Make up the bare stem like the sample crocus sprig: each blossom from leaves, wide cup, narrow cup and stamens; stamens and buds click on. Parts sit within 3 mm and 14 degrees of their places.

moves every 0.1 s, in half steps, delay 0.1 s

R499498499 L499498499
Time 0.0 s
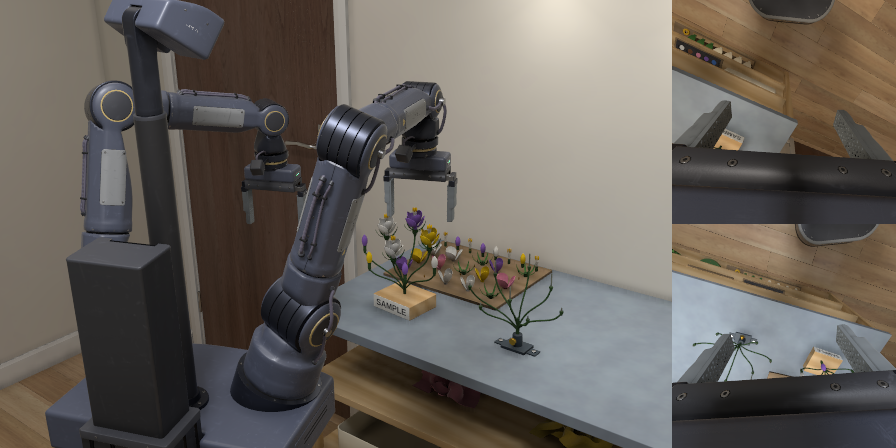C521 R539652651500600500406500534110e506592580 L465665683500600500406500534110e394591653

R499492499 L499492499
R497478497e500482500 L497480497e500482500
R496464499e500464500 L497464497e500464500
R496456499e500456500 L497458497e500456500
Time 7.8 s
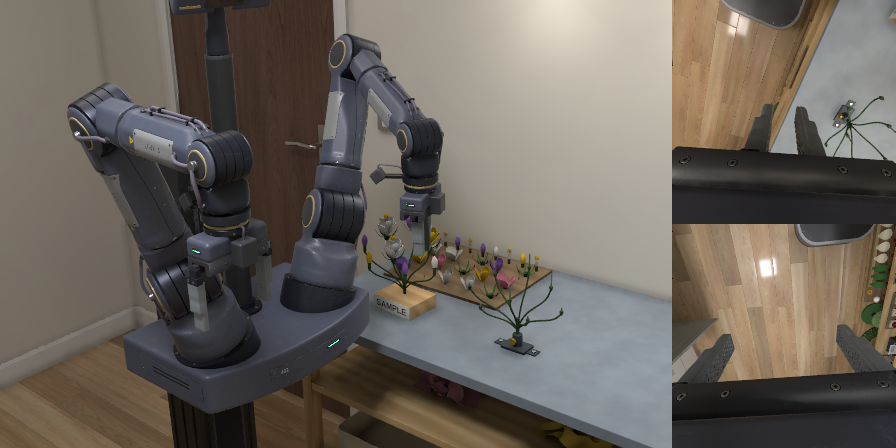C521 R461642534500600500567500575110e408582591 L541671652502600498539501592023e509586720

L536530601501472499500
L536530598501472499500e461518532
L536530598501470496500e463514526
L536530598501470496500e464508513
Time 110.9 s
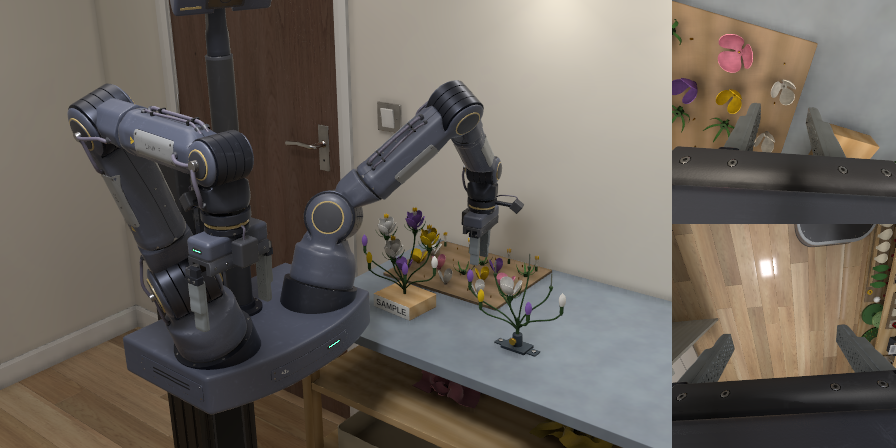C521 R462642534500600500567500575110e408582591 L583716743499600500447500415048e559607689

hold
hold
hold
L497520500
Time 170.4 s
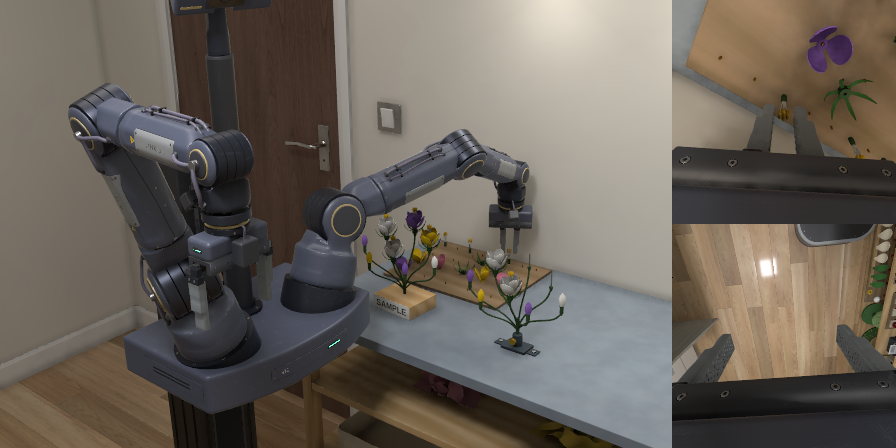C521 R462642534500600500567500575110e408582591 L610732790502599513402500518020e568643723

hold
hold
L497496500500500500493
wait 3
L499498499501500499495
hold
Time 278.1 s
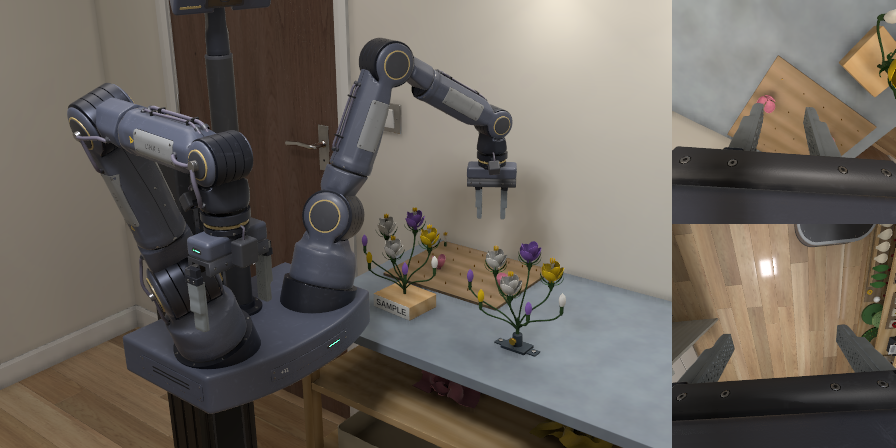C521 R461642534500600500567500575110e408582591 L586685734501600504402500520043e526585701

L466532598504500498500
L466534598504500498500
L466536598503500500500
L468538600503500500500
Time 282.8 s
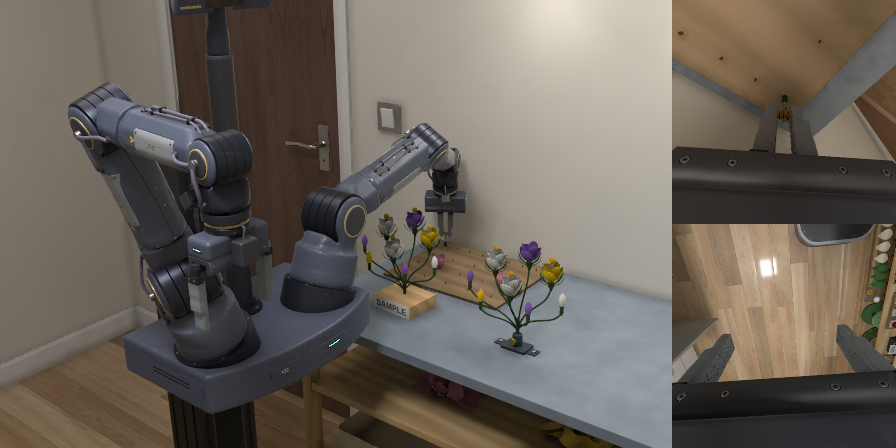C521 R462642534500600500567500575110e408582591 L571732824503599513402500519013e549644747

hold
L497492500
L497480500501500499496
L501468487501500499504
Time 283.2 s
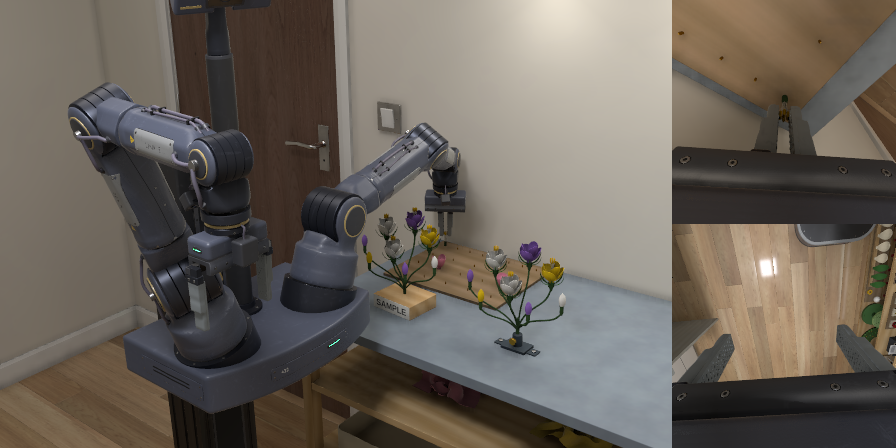C521 R462642534500600500567500575110e408582591 L571731825503599513402500519011e549644747

L507458456
L514454427e528428442
L519450412499500501500
L521448404
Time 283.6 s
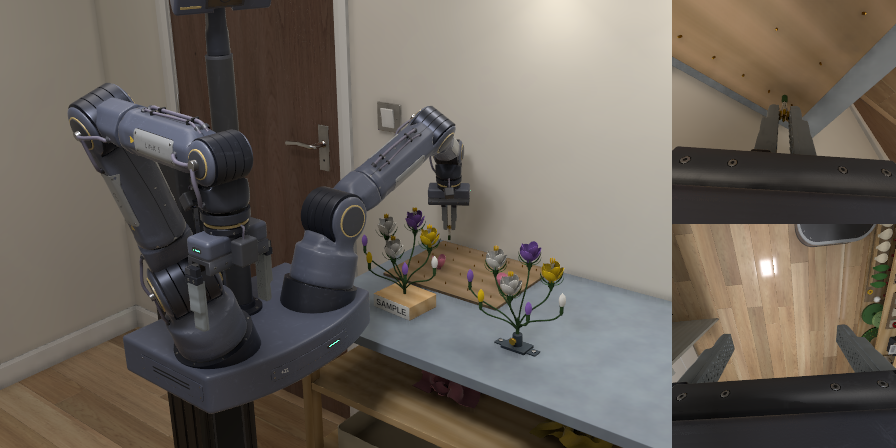C521 R461642534500600500567500575110e408582591 L574723814503599514402501519011e552632739

L519448400
L518450401
L518452404
L520454402
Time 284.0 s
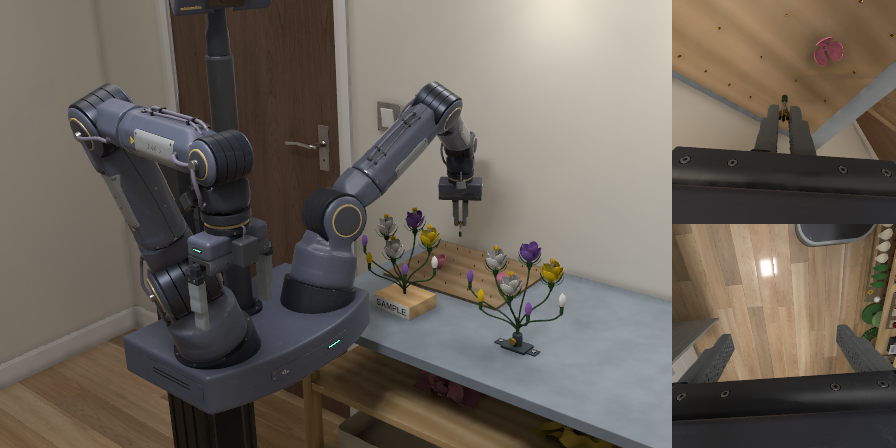C521 R462642534500600500567500575110e408582591 L579712792503599514402500519011e554615723

L519452400
L520452402
L518454404
L519454400
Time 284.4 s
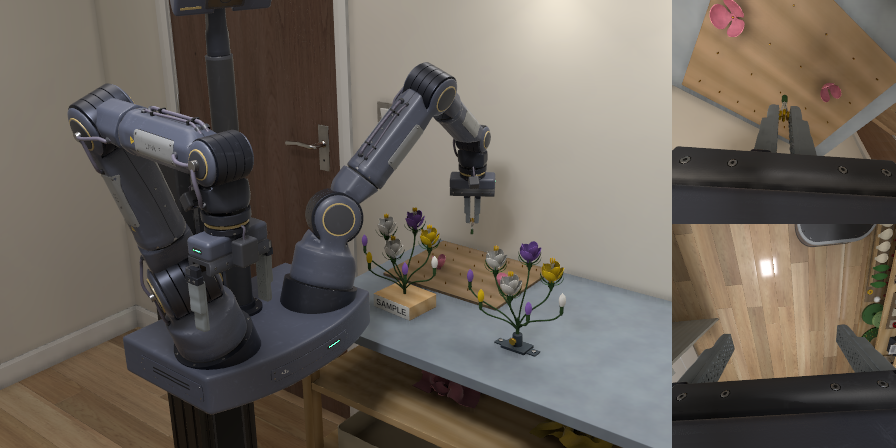C521 R462642534500600500567500575110e408582591 L583701770503599514402500519011e549601708

L520456402
L521456401500502500500
L521456398
L519456400e457470473
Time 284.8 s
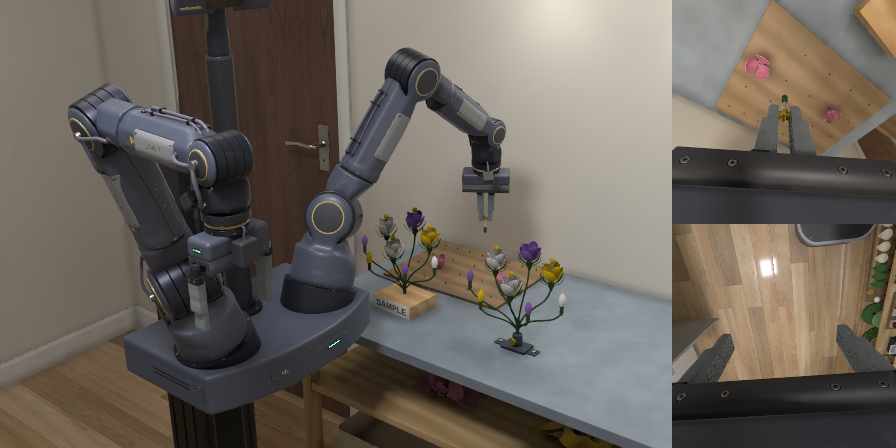C521 R462642534500600500567500575110e408582591 L588692749503599514402500519011e539591698

L521456398
L521458398
L521458398
L521460398
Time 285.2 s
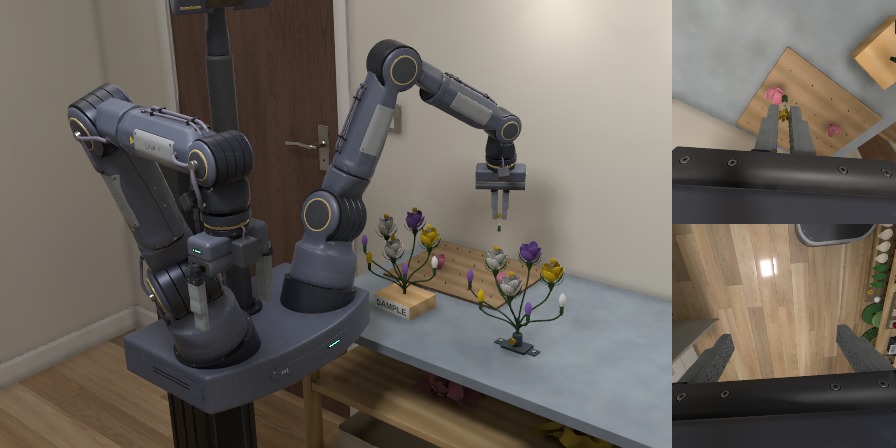C521 R462642534500600500567500575110e408582591 L593683726503599514402500519011e529585694

L522464399
L521466398
L521470398
L519478400
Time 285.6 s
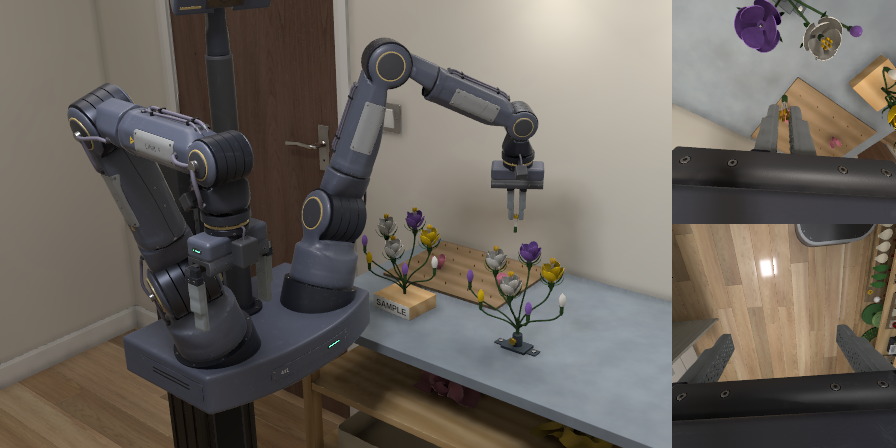C521 R462642534500600500567500575110e408582591 L598675704503599514402500519011e525583691

L518498414
L513514437
L505526470
L501526493
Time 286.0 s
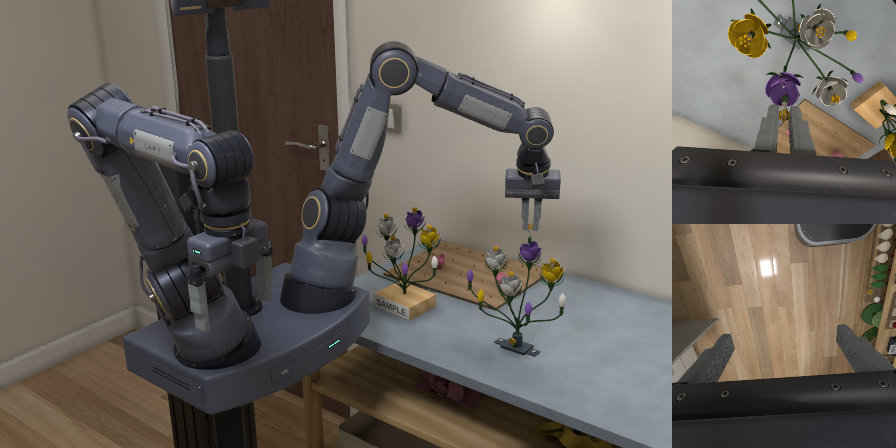C521 R462642534500600500567500575110e408582591 L602675687503599514402500519011e528584682

L497514503
hold
L499498501
hold
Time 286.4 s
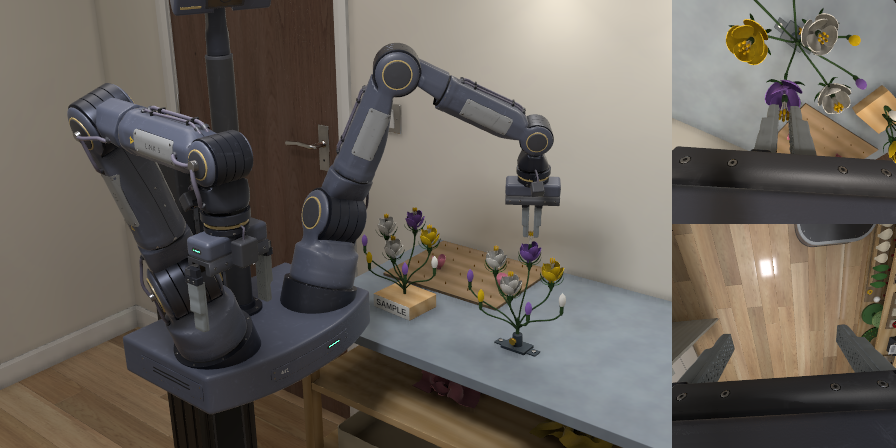C521 R461642534500600500567500575110e408582591 L601678687503599514402500519011e530585681

hold
hold
L497500503
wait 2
L499502504
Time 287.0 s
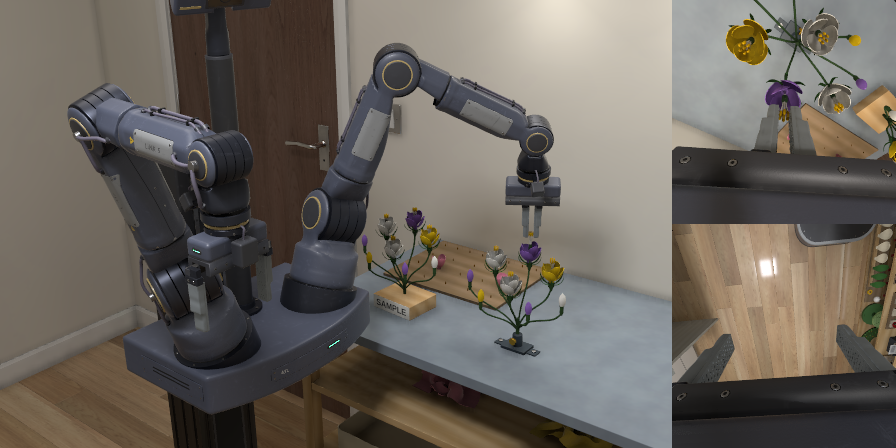C521 R462642534500600500567500575110e408582591 L602678687503599514402500519011e530585681

L499506504
L499508501
L497508500
L499510501
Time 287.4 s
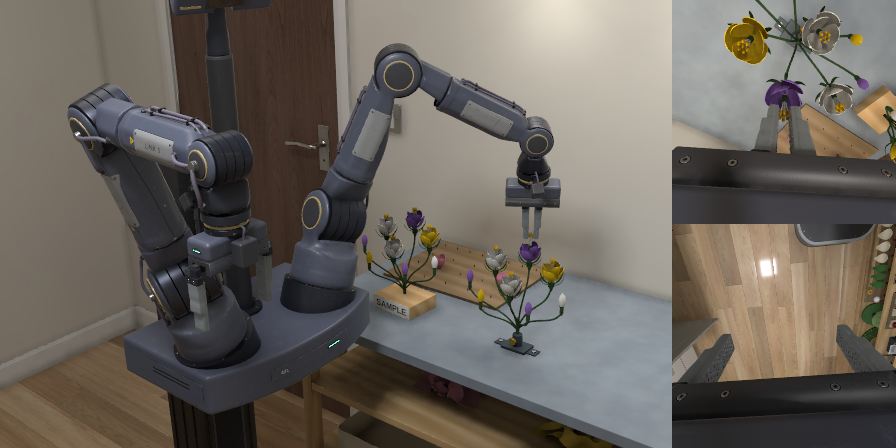C521 R462642534500600500567500575110e408582591 L602680687503599514402500519011e531585680

L499512501
L499516501
L499518501
L499514501
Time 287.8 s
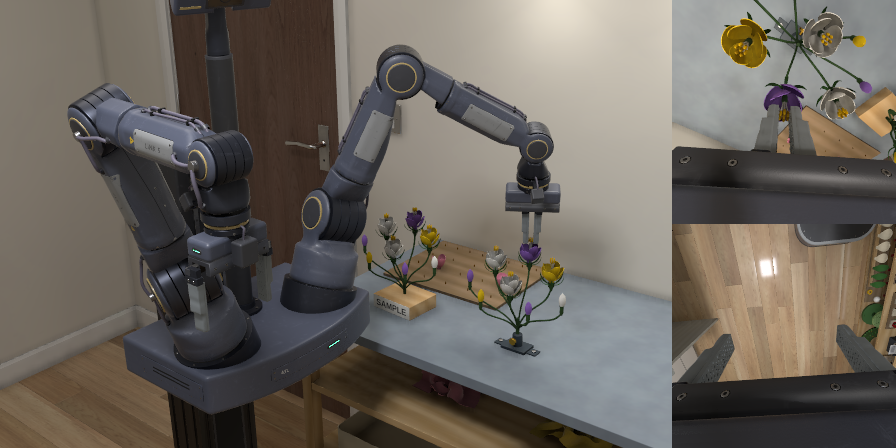C521 R461642534500600500567500575110e408582591 L602683687503599514402500519011e532586679

L499512501
L499506501
L499500501
L497498503
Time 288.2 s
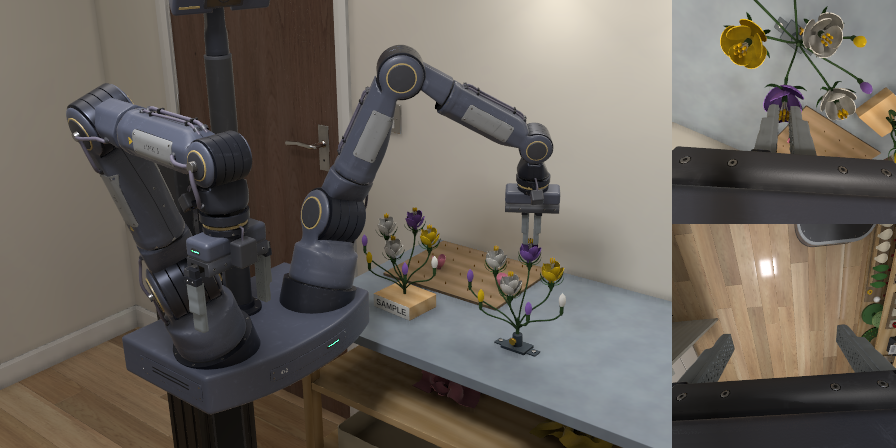C521 R461642534500600500567500575110e408582591 L602683687503599514402500519011e532586679

hold
hold
hold
L499496501
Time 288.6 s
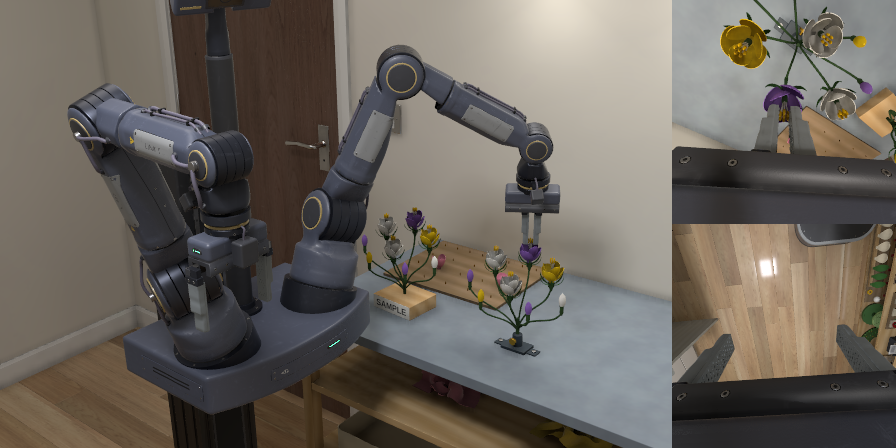C521 R462642534500600500567500575110e408582591 L602683687503599514402501519011e532585680

hold
hold
L499498501
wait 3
L499498501500500500540
L499498501500500500540
L499498501500500500540
L499498501500500500540
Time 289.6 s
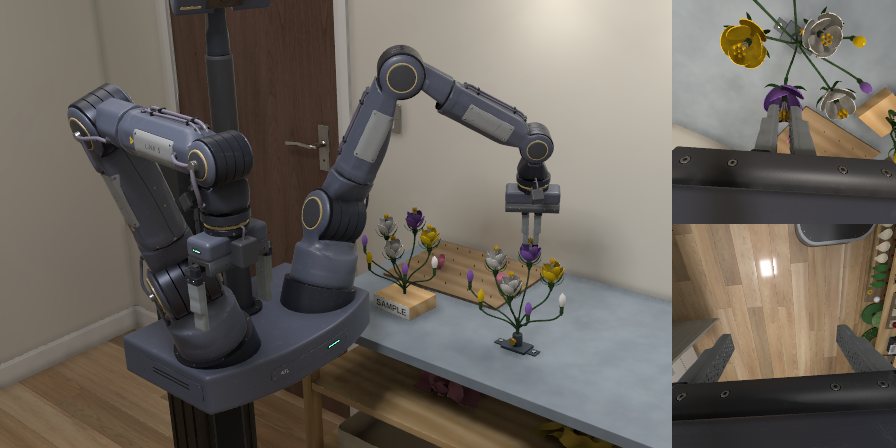C521 R462642534500600500567500575110e408582591 L602683687503599514402500519011e532586679

L497498500500500500540
L497500500500500500531
hold
hold
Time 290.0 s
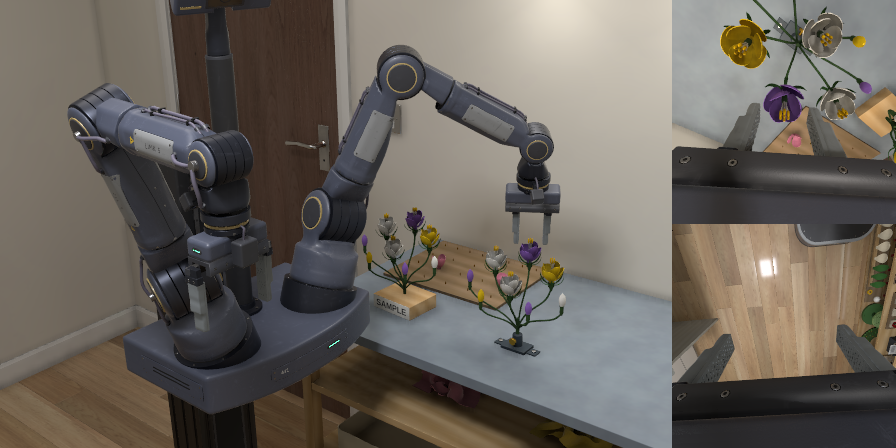C521 R462642534500600500567500575110e408582591 L602683687503599514402500519051e532586679

hold
hold
L499492501
L499478501
L499466501
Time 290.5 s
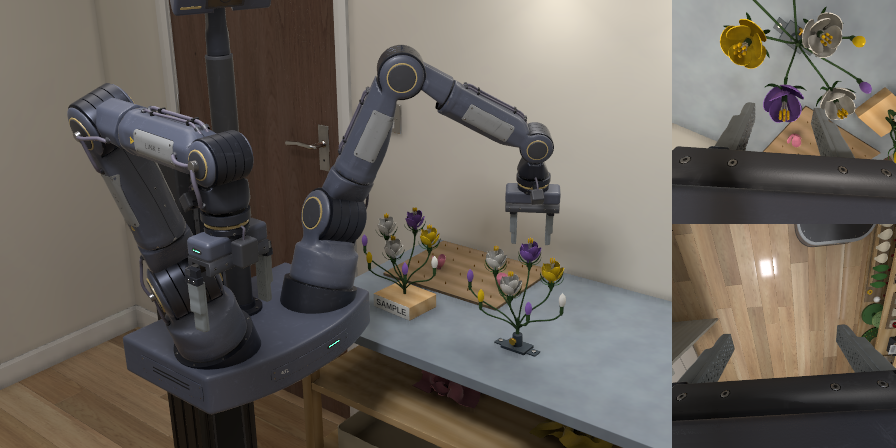C521 R462642534500600500567500575110e408582591 L602682687503599514402500519060e532585680

L497462503
L497452497497500500500
L497426492493500502500
L493410478490500502500
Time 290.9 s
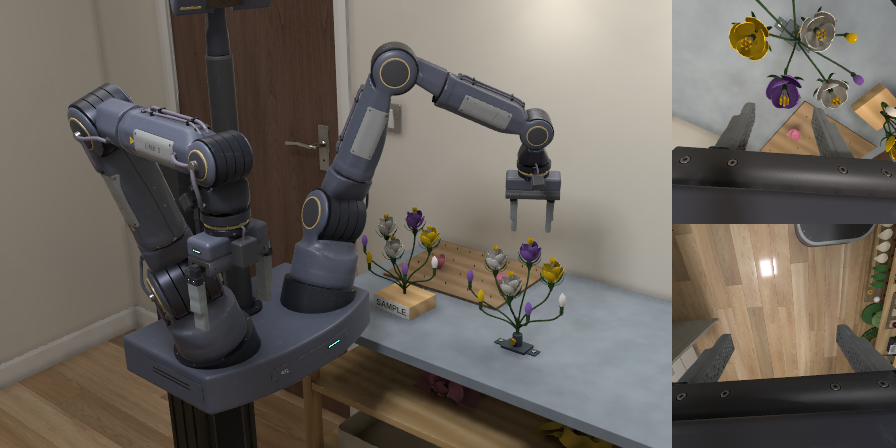C521 R462642534500600500567500575110e408582591 L602674687503599513402500519060e528584683

L489418453487500502500
L485440436487500502500
L487470446489500503500
L491492465490500502500
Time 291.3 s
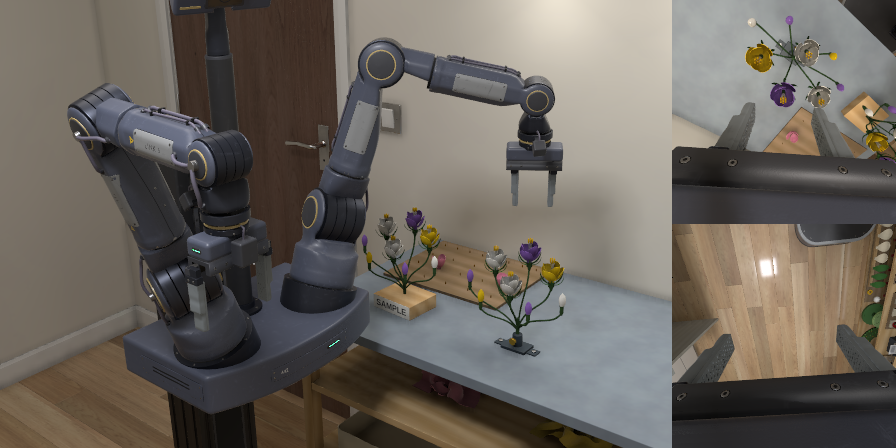C521 R461642534500600500567500575110e408582591 L600657678502600504402501519060e523582688

L496500483
hold
hold
hold
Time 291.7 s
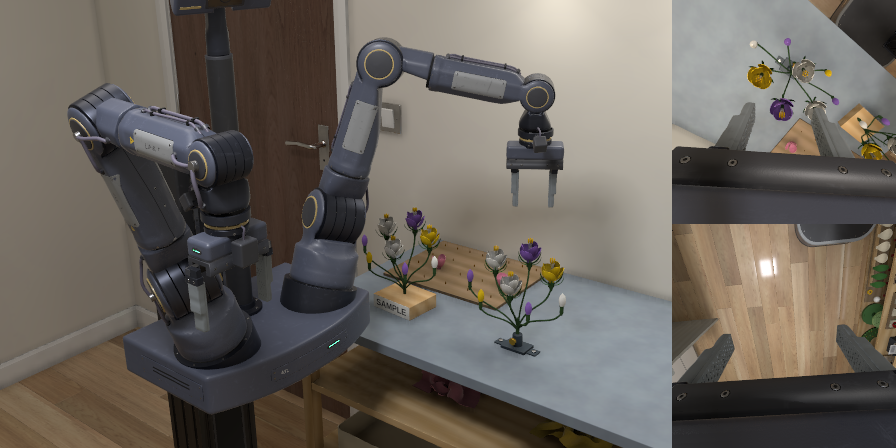C521 R462642534500600500567500575110e408582591 L599656673501600500402501519060e523582688

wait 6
L497498500
hold
hold
hold
hold
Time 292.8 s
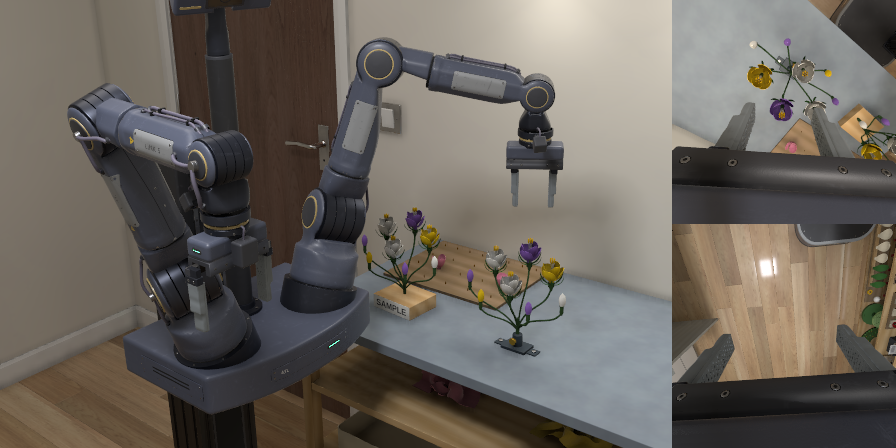C521 R462642534500600500567500575110e408582591 L599656673501600500402501519060e523582688

hold
hold
hold
hold
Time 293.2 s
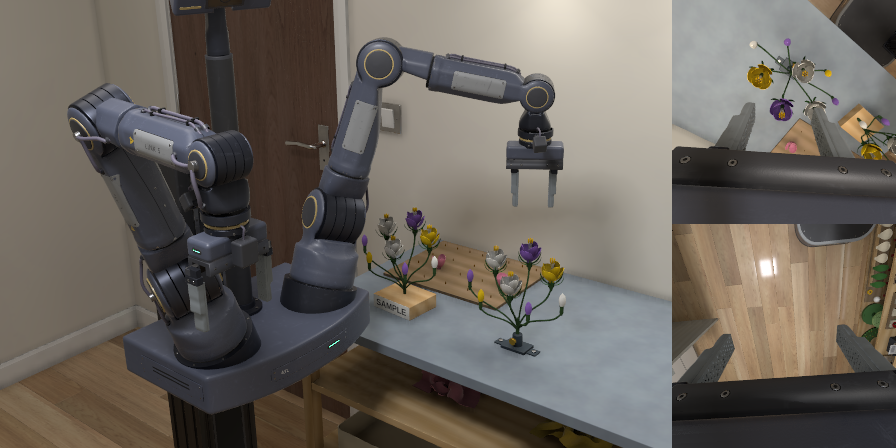C521 R462642534500600500567500575110e408582591 L599656673501600500402501519060e523582688

done
